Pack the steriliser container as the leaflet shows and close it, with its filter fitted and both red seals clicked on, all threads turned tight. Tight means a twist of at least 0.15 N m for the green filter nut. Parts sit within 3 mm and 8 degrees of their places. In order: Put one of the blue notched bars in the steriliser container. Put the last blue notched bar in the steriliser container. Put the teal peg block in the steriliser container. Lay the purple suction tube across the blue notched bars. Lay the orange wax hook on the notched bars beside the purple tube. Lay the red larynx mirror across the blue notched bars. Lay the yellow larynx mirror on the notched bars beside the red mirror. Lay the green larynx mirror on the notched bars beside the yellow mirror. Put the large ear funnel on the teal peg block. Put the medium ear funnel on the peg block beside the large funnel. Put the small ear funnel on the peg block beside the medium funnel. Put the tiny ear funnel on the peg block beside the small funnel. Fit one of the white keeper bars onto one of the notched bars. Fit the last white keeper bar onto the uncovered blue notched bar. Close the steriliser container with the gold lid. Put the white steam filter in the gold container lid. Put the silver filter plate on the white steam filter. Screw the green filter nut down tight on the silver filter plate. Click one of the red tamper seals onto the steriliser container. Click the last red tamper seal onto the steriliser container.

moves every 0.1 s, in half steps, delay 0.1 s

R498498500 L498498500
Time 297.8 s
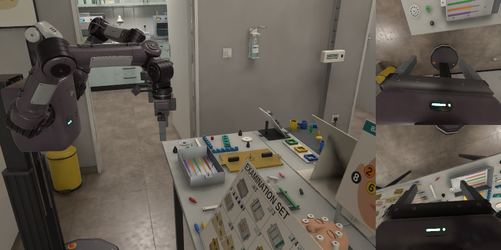C522 R475606495500600500501500600110e404533467 L457601584500600500499500400110e395527630

R498496500 L498496500
R496486499e505490505 L496486501e505488497
R496472499e506474503 L496474501e505474497
R496460501e506464503 L496462499e505462497
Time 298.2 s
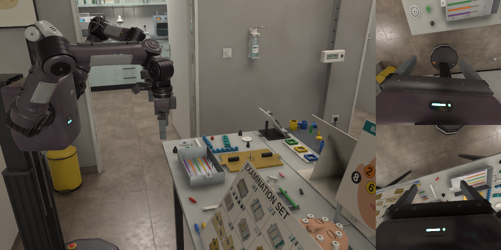C522 R475603495500600500501500600110e404530467 L457597584500600500499500400110e394524630

R496454501e505460507 L496452499e505458495
R498448500e504458511 L498446500e503456492
R498450500e504458511 L498450500e503456492
R498456502e505460507 L498456502e503458494
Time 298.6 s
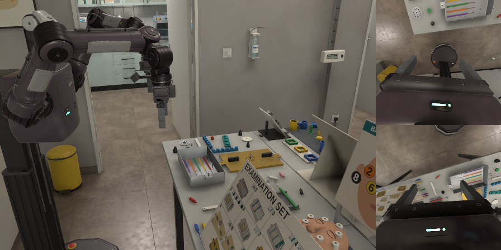C522 R475592495500600500501500600110e404520467 L457587584500600500499500400110e394514629

R498458502e505462505 L498458502e505460497
R496458499e505462505 L498458500e505460497
R496460499e505462505 L498458500e505460495
R496460499e505462505 L496460499e505460495
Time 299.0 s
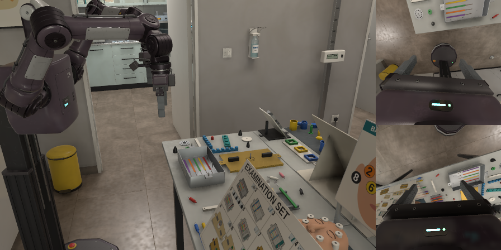C522 R475583495500600500501500600110e404511467 L457577584500600500499500400110e394505629

R496460501e507462505 L496460499e507462497
R498458502e507462505 L498460502e507462497
R498460500e507462505 L498460502e505460497
R498460500e505462505 L498458500e505460495
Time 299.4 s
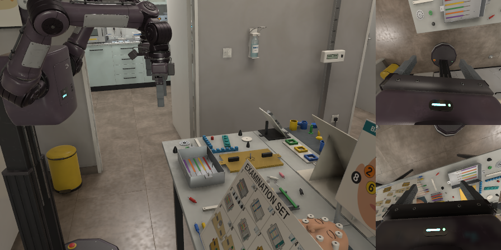C522 R475574495500600500501500600110e404502467 L457569584500600500499500400110e394496629

R496460499e505462505 L496458499e505460495
R496464501e508464501 L496466499e508464499
R496476501e508472499 L498478502e510472502
hold
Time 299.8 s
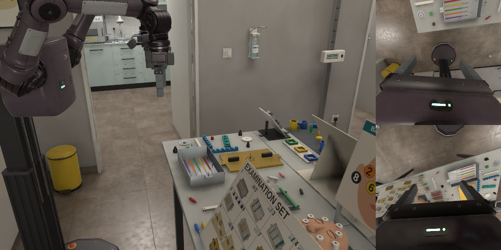C522 R475567495500600500501500600110e404494467 L457561584500600500499500400110e395488630

hold
L498498500
R498496500
hold
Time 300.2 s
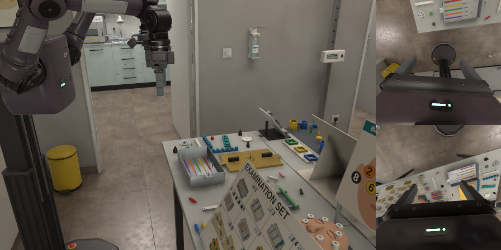C522 R476567495500600500501500600110e404494467 L458562584500600500499500400110e395488630

hold
B504497502
B510493504
L500500498 B517488507
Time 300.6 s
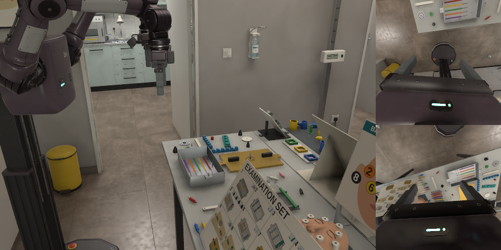C522 R477566495500600500501500600110e407494466 L458561584500600500500500400110e396488629

B524483510
B530479514
B536476516
B540473517
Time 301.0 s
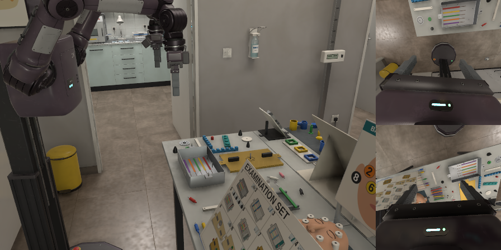C522 R492567491500600500497500600110e423494460 L470562579500600500504500400110e406488622

B543470518
B545469520
B546469521
B546469520
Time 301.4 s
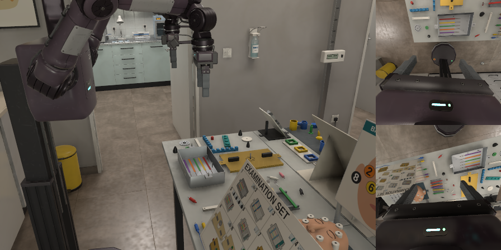C522 R515567487500600500491500600110e447494451 L488561573500600500510500400110e421488612

B545469519
B543471519
B539473518
B535476515
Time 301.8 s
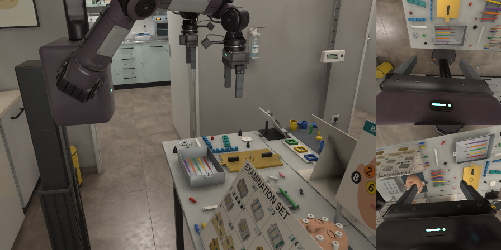C522 R538567484500600500485500599110e471494444 L505562568500600500515500401110e436488604

B530479513
B523484510
B516488508
B510493504
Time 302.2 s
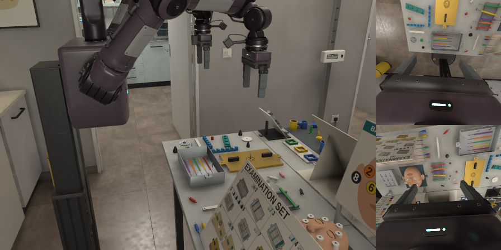C522 R551567482500600500482500598110e485494441 L515562566500600500519500402110e444488600

hold
hold
L503526510500500500460
L514558519500500500460
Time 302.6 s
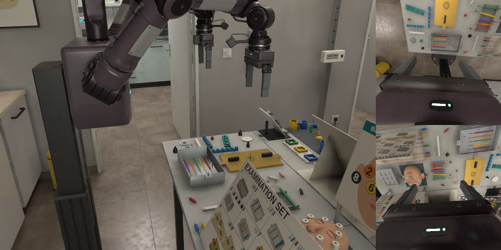C522 R550566483500600500482500598110e486494441 L516563567500600500519500402110e446489600

L526586526500500500460
L534602529e550552531
L531610530500500500460e552558531
L527606530499500497460e552566531
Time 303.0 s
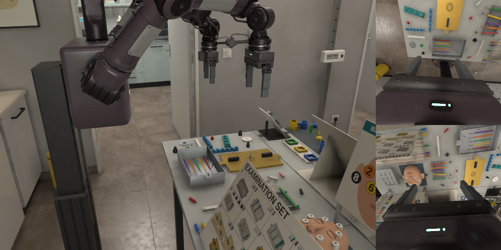C522 R552567483500600500482500598110e487494441 L523585573499600500519500402071e456499606

L525604529499500497460e548572530
L525604529501500498462e549576522
L527606530e546582518
L529608529e542582513
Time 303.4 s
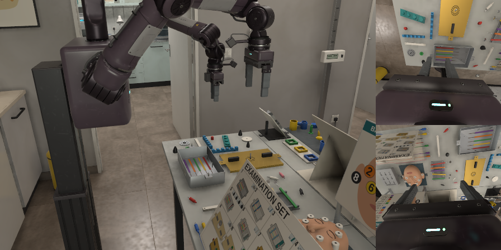C522 R551566483500600500482500598110e486494441 L529609580500600500519500402025e466515612

L531608530e540584507
L531606530e535582503
L529604531e535582494
L527604530e533584487
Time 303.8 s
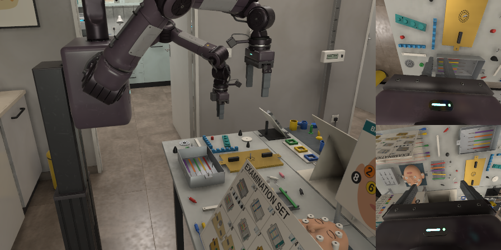C522 R551567483500600500482500598110e486494441 L536633586499600500519500402025e473533613

L528606528e532582480
L525604525
L519586516
L512564509
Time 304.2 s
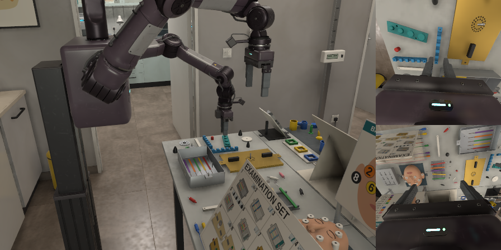C522 R551567483500600500482500598110e487493440 L542655592499600500519500402025e479548609

L504538501
L498520499
L498506499
L498500499
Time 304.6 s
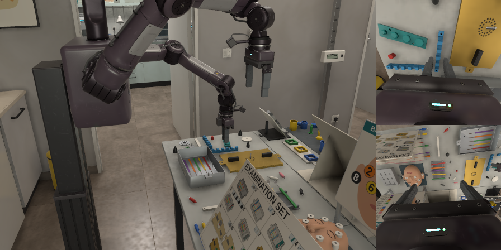C522 R551567483500600500482500598110e487493440 L543662593500600500519500402025e480553607

hold
hold
hold
hold
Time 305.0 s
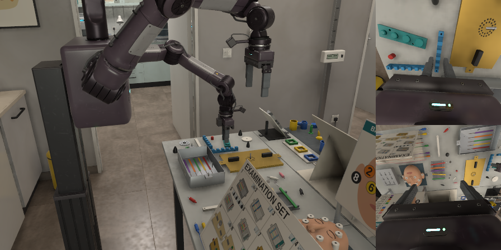C522 R551567483500600500482500598110e487493440 L543662593500600500519500402025e480553607

hold
L494496498
hold
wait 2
L498516499500502500500
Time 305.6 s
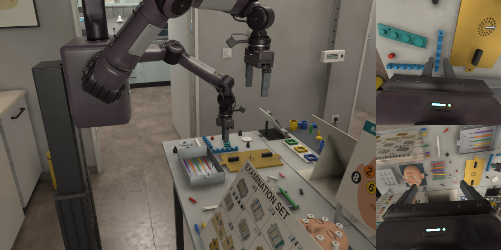C522 R551567483500600500482500598110e487493440 L542661592500600500519500402025e479552607

L498534499500504500500
L498546499
L500546500
L498538499
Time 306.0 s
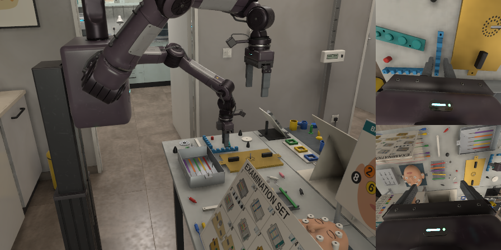C522 R551567483500600500482500598110e487493440 L543669592500600500517500401025e481559604

L496526499
L496514499
L496506499
hold
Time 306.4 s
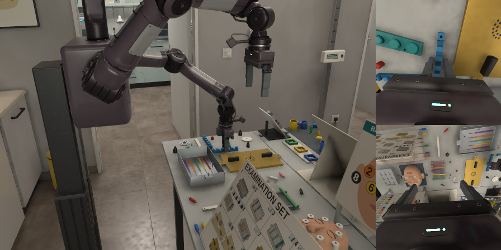C522 R551567483500600500482500598110e487493440 L543675592500600500517500401025e481562602

L497500501
L497498501500502500475
hold
hold
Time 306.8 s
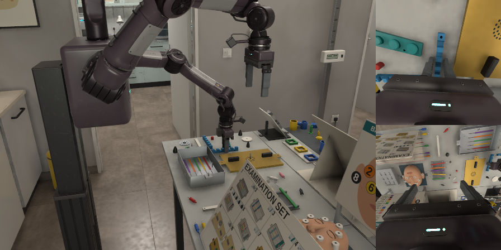C522 R551567483500600500482500598110e487493440 L543675592500600500516500401025e481562602

hold
hold
hold
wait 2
L496470499
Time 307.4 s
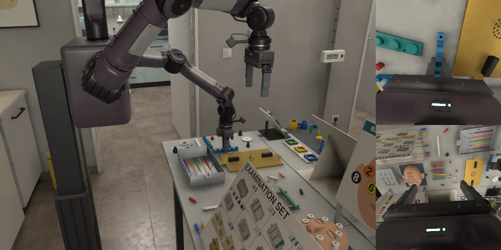C522 R551567483500600500482500598110e487493440 L543675592500600500516500401013e481562602

L496438499
L493414495
L486410486
L468428466500498500500
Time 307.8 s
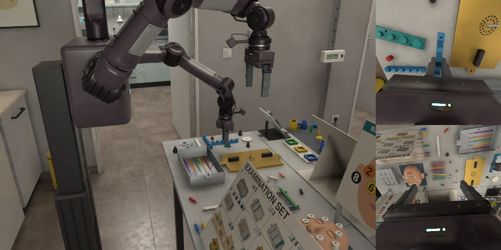C522 R551567483500600500482500598110e487493440 L542659591500600500516500401013e478552609

L452458442
L438482424499498502500
L431494414499496502500
L428498411500496500500e501500498
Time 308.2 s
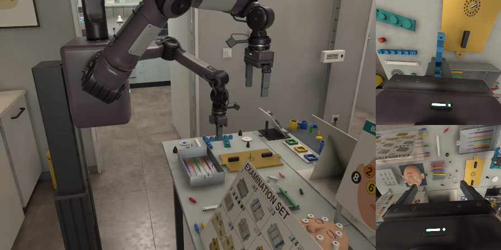C522 R551567483500600500482500598110e487493440 L529653576500600500518500402013e475549613

L428498409e508502490
L428498411500498500500e513508484
L429500414499498502500e518512477
L441500427499498502500e519512475
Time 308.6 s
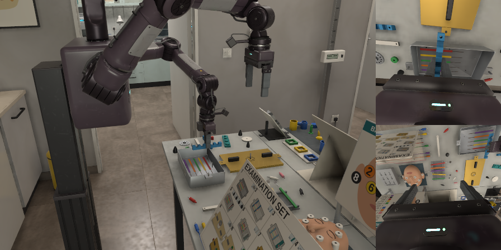C522 R551567483500600500482500598110e486494441 L514653556500600500520500402013e477550611

L457502446e515512478
L473504470
L485506488
L494504498
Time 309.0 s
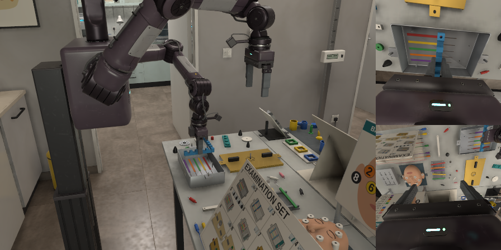C522 R551567483500600500482500598110e486494441 L508654548500600500521500402013e479552608

hold
hold
L498498499
L498500499
L499512504500498500500
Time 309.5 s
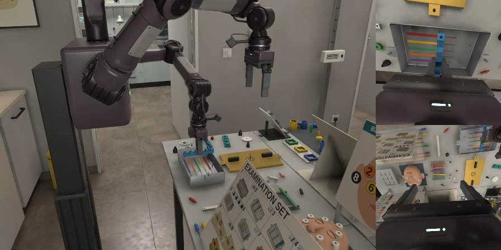C522 R551567483500600500482500598110e486494441 L508655548500600500521500402013e479552608

L500526506
L499534504
L497536501501500498500
L498532499
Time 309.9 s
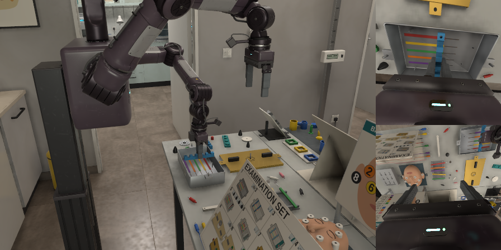C522 R551567483500600500482500598110e486494441 L508662549500600500522500402013e480556607

L498524499
L496514500e496522500
L497506501e495520502
L499502502e497512501
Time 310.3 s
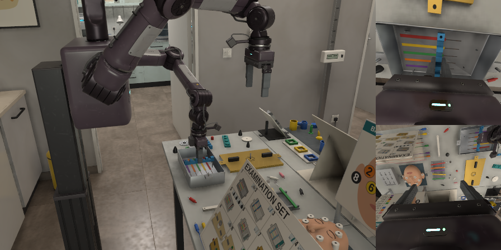C522 R551567483500600500482500598110e486494441 L508666549500600500522500402013e479560607

L498500499
hold
hold
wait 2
L498502499
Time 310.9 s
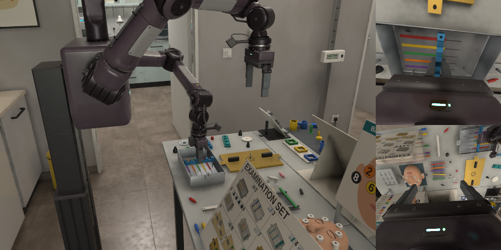C522 R551567483500600500482500598110e486494441 L508666549500600500522500402013e479561607

L497506501
L497510501
L497510501
L496510499
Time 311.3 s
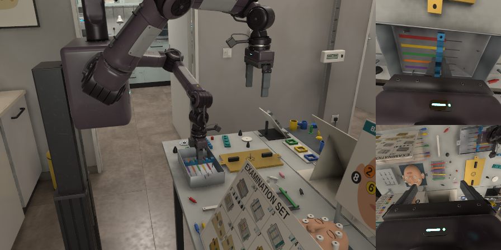C522 R551567483500600500482500598110e486494441 L508668549500600500522500402013e479562607

L497510501
L497510501499500502500
L498510499
L498510499500500500500
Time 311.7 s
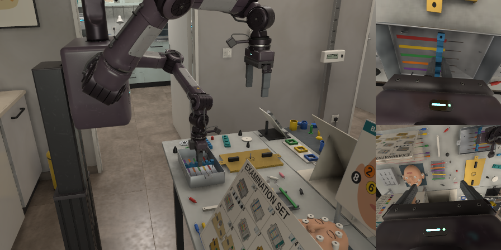C522 R551567483500600500482500598110e486494441 L508670549499600500521500402013e479564606

L497510501
L497510501
L497508501
L498508499
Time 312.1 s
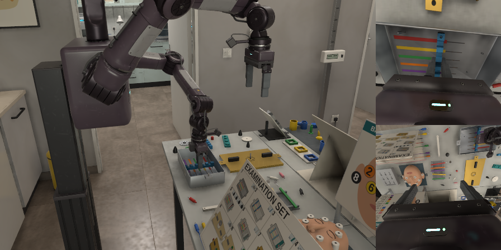C522 R551567483500600500482500598110e486494441 L508673549500600500521500402013e479565606

L498510499
L498510499
L498498499
hold
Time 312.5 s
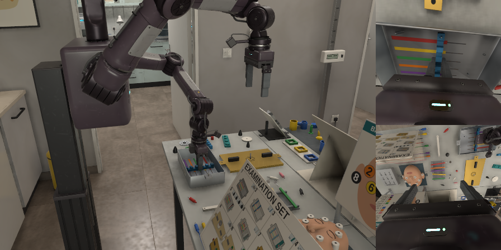C522 R551567483500600500482500598110e486494441 L508674549500600500521500402013e479566605

hold
hold
hold
hold
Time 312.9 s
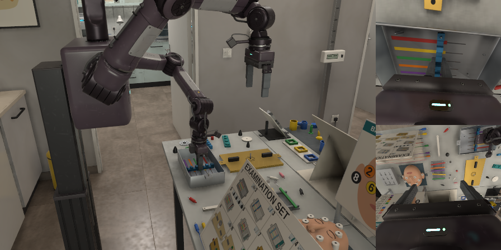C522 R551567483500600500482500598110e486494441 L508674549500600500521500402013e479566605

L497498501500500500515
hold
hold
hold
hold
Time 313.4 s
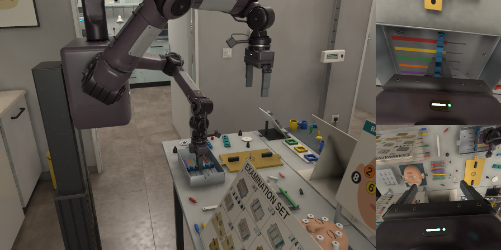C522 R551567483500600500482500598110e486494441 L508674549500600500521500402026e479566605

hold
hold
L498488499
L498472499
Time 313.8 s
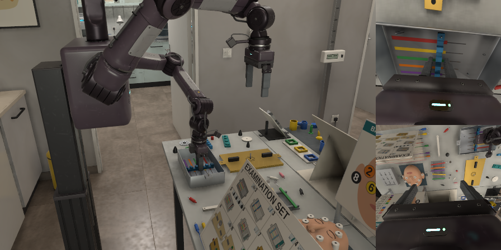C522 R551567483500600500482500598110e486494441 L508673549500600500521500402028e479566605

L498446499
L497418501500500500508
L500408511500506500500e493450523
L503416525500514500500e487448527
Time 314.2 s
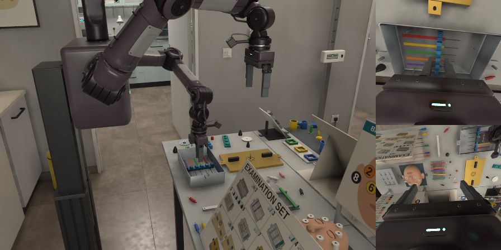C522 R551567483500600500482500598110e486494441 L508658550500600500520500402028e478558610

L509444553500532500500e478458534
L516476584500556500500e469466541
L521498605500570500500e463474545
L522504612500574500500e460480540
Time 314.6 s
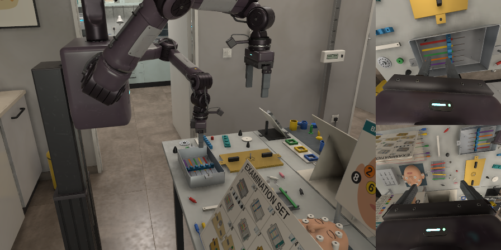C522 R551567483500600500482500598110e486494441 L512651567500600500482500402036e470549619

L521508614500576500500e466480532
L522508612500576500500
L522506612501576498500
L520508611501576498500
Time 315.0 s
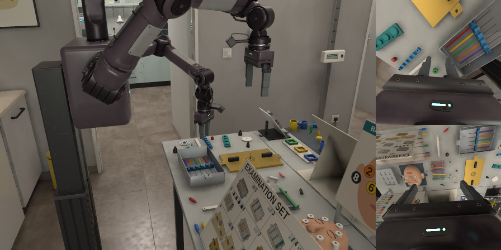C522 R551567483500600500482500598110e487494441 L517653592500600499432499427036e462546626

L522510608501576498500
L521514603503574499500e497508503
L515522581503558499500e502518501
L509530549500532500500e508530497
